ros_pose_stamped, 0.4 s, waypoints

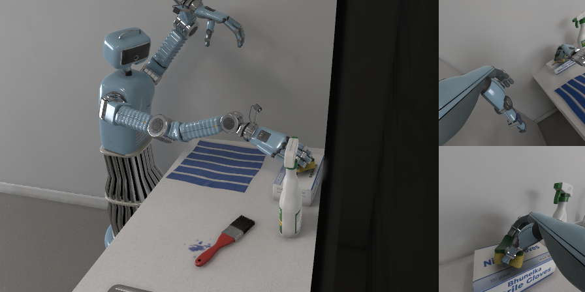R 908 -343 107, 54 38 -75, 74 -63 21, 68, tips 16 43 128, 25 126 127, 6 129 127, -11 132 122, -28 125 106. L 564 -12 383, 0 0 -100, -100 0 0, 108, tips 16 -23 126, 25 -155 127, 6 -155 127, -11 -156 122, -28 -156 103. Camera 1051 -1418 758, -32 81 -49, 94 32 -8
right_pose: {position: {x: 0.9077, y: -0.3428, z: 0.1067}, orientation: {x: -0.834, y: -0.424, z: -0.349, w: 0.052}}
right_gripper: {position: 0.0684}
right_thumb: {thumb_x: 0.0164, thumb_y: 0.0429, thumb_z: 0.1275}
right_index: {index_x: 0.0248, index_y: 0.1262, index_z: 0.1273}
right_middle: {middle_x: 0.0062, middle_y: 0.1294, middle_z: 0.1273}
right_ring: {ring_x: -0.0114, ring_y: 0.1317, ring_z: 0.1222}
right_little: {little_x: -0.0277, little_y: 0.1247, little_z: 0.1065}
left_pose: {position: {x: 0.5638, y: -0.0116, z: 0.3831}, orientation: {x: 0.707, y: -0.707, z: -0.001, w: 0.001}}
left_gripper: {position: 0.1080}
left_thumb: {thumb_x: 0.0161, thumb_y: -0.0229, thumb_z: 0.1263}
left_index: {index_x: 0.0249, index_y: -0.1552, index_z: 0.1273}
left_middle: {middle_x: 0.0065, middle_y: -0.1551, middle_z: 0.1273}
left_ring: {ring_x: -0.0114, ring_y: -0.1559, ring_z: 0.1224}
left_little: {little_x: -0.0279, little_y: -0.1557, little_z: 0.1031}

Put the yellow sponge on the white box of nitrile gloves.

right_pose: {position: {x: 0.9073, y: -0.3424, z: 0.1001}, orientation: {x: -0.835, y: -0.422, z: -0.350, w: 0.051}}
right_gripper: {position: 0.0650}
right_thumb: {thumb_x: 0.0158, thumb_y: 0.0443, thumb_z: 0.1276}
right_index: {index_x: 0.0248, index_y: 0.1264, index_z: 0.1273}
right_middle: {middle_x: 0.0063, middle_y: 0.1273, middle_z: 0.1270}
right_ring: {ring_x: -0.0114, ring_y: 0.1301, ring_z: 0.1225}
right_little: {little_x: -0.0277, little_y: 0.1245, little_z: 0.1065}
left_pose: {position: {x: 0.5636, y: -0.0116, z: 0.3830}, orientation: {x: 0.708, y: -0.707, z: 0.000, w: 0.000}}
